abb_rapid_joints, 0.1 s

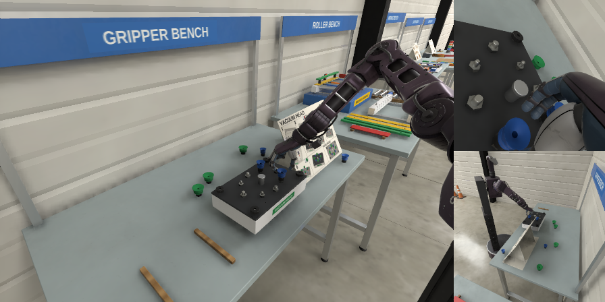R joints 28 114 -70 123 -146 20 -106, 318 -447 167, 0 0 -100, 98 -21 0, 44, tips 13 11 104, 20 68 105, 5 68 105, -9 34 53, -18 33 49. Torso joints 744. Base. Camera 556 276 635, -5 -88 -47, -100 7 -3
MoveAbsJ [27.8,113.6,-69.6,122.8,-145.7,20.0,-106.0], vmax, fine, tool0;
g_MoveTo 44.5;
Set_thumb [12.6,10.8,104.3];
Set_index [19.9,67.7,105.4];
Set_middle [5.0,68.0,105.2];
Set_ring [-8.6,34.2,52.9];
Set_little [-18.1,32.6,49.1];
Set_torso [744.4];
Set_base [0.0,0.0,0.0];

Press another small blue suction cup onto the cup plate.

MoveAbsJ [27.2,114.3,-68.9,123.0,-144.9,19.5,-106.4], vmax, fine, tool0;
g_MoveTo 44.1;
Set_thumb [12.7,10.5,104.5];
Set_middle [5.0,67.8,105.2];
Set_ring [-8.6,34.2,54.7];
Set_little [-17.8,32.5,49.4];
Set_base [0.2,0.0,0.0];
